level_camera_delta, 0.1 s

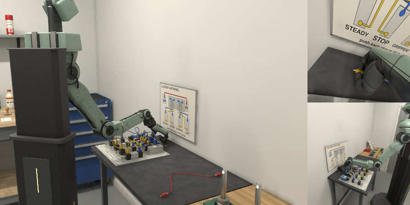R 39 662 1959, -5 98 22, 97 0 22, 0, tips 22 41 127, 26 68 129, 8 53 84, -13 49 75. Base. Camera 651, 0 19 98, 100 0 0

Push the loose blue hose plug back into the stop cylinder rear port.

R500497515510505498501t501506498i500494498m500500496r500500497 B500500500
